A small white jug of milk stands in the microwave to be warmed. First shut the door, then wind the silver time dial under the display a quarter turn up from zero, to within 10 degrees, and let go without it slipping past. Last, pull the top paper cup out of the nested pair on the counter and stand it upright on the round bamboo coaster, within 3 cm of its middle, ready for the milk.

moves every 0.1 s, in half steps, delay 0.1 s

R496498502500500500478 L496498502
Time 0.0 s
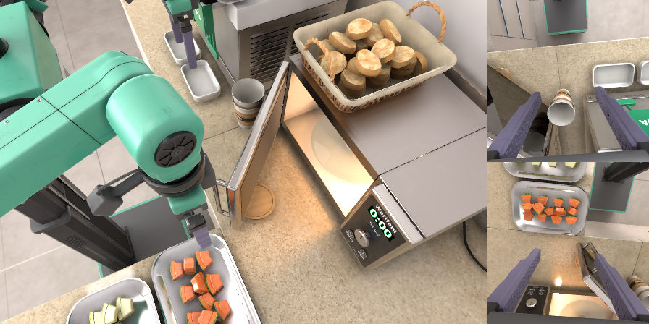C560 R479617292500600500459500591080e411574266 L466625391500600500459500591080e411576441

R494506526502490496500
R492518564504476492461
R491526590504466490500
R491528598506464488478
R491528600508464488500e528508496
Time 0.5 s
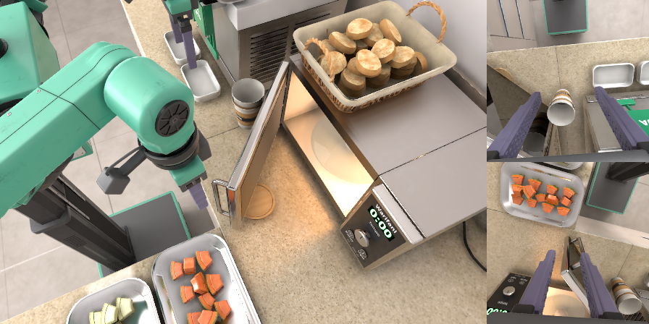C560 R478621306505600503443501582022e413576265 L466625391500600500459500591080e411576441

R491528600508464488485e534504500
R497532590508464490500e542508502
R506540578508462490500e546512502
R522552560508462488500
R540562540508464488500
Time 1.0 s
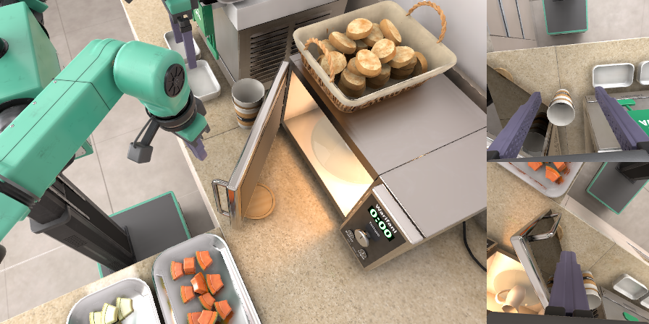C560 R478631329513599511419504558000e423578265 L466625392500600500459500591080e411576440

R554554518506472490500
R560534498506482492500
R560516486506486490500
R558504482510484482500
R554498480512480476500
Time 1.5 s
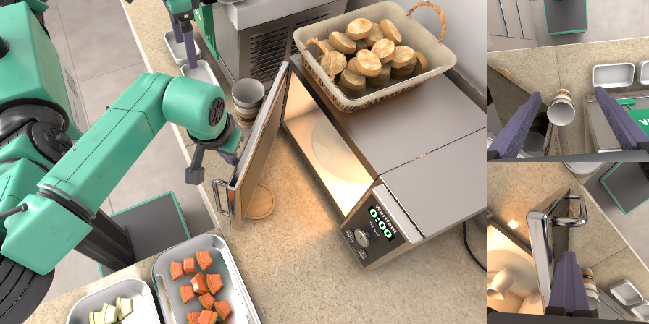C560 R492642331517597519409507541000e432584264 L466625391500600500459500591080e411576440

R550496480514478472500e474506488
R550498482514478472500
R552496486512480470500
R552498488512480468500
R550498490512480468500
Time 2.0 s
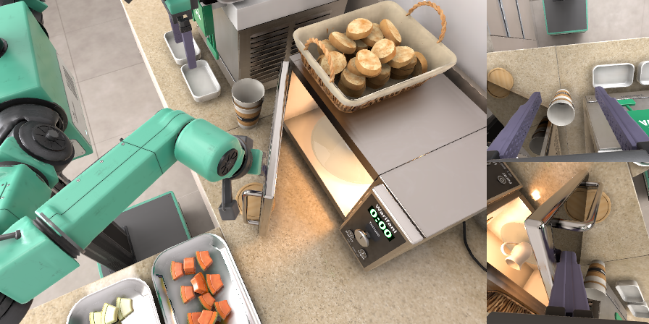C560 R508642326535586537407528523000e426587261 L466625391500600500459500591080e411575441

R550496494510482468500
R550496496508482468500
R552496498508484466500
R552498500508484466500
R552498502506484464500
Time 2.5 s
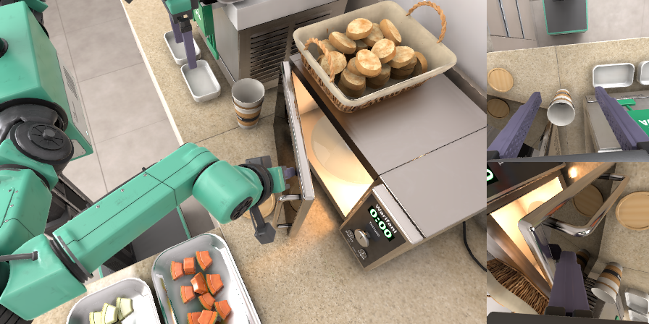C560 R523642324551569552416553511000e426591259 L466625391500600500459500591080e411575441

R552496504506486464500
R550496508506488464500
R550496510504490462500
R548496510502492464500
R544496512502492470500
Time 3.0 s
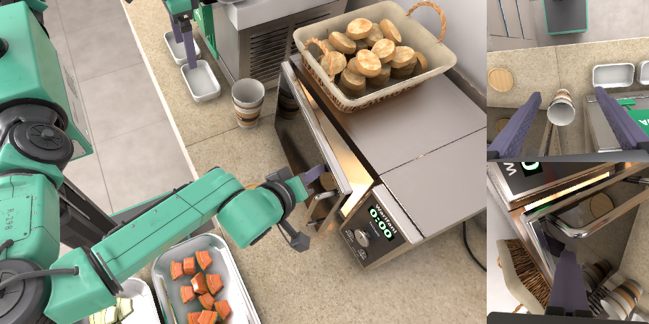C560 R538642326563547562437578505000e432598259 L466625391500600500459500591080e411575441

R538496512502494478500
R532498510502498486500
R528498510502500492500
R528498510500500494500
R530498510500500496500
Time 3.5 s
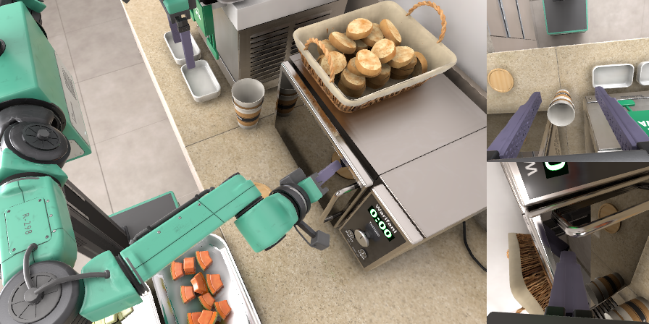C560 R545641328567536565449586504000e438606260 L464624391500600500459500591080e411575441

R528498510
hold
L508504506
hold
R496500490500504496500
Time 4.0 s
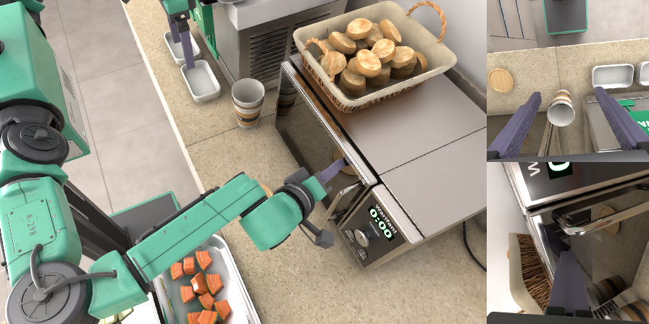C560 R547641329567536565450587503000e440608261 L464624391500600500459500591080e411576441

R466506466498508490510
R442518448496512488506
R440514438496512484521 L492496500
R460520434496514482500
R494532432496514482539e492506496
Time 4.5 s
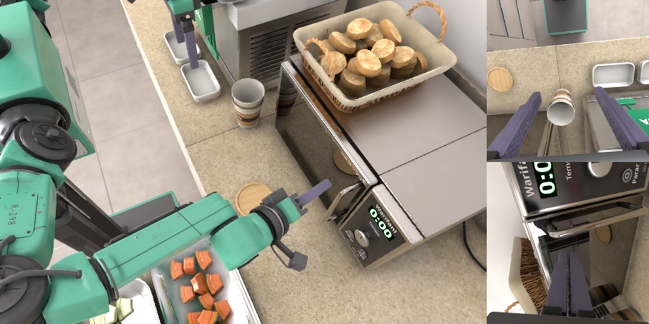C560 R538645317576530558460592505002e430596258 L466625392499600500459500591080e411575441

R522546430496516482500
R544550430496516480523
R548554428494516480500
R544550428494518480500
R526534444496514486500
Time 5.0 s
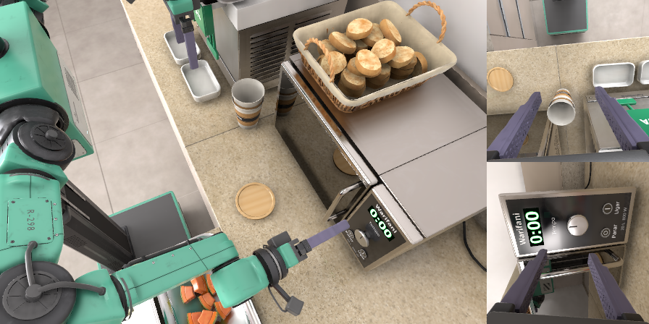C560 R547658298587518545478597505060e433602258 L467625391499600500459500591080e411576441

R506512474 L490496500
hold
hold
hold
hold
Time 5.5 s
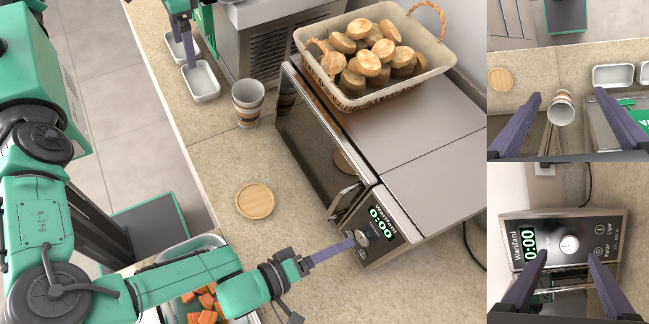C560 R549661292590514541482598505060e436606259 L465625391500600500459500591080e410575441

hold
R498494500
hold
R496496502
hold
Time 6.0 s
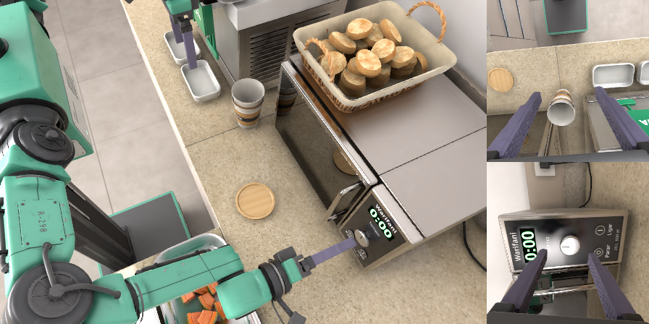C560 R549661292590514541482598505060e436606259 L466625391500600500459500591080e411575441

R498498502
R502498504500500498500
R518502510504500490500
R532506518508500484500
R538508520508500484500
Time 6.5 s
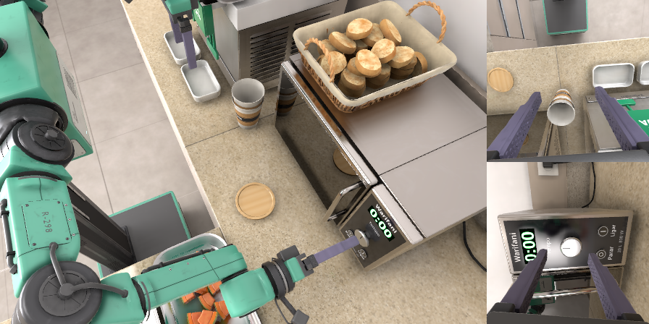C560 R552662294591509541487599507060e438609260 L466625391500600500459500591080e411575441

R536506518506500486500 L498500502
R528502516504502490500
R518498512
R508494508
hold
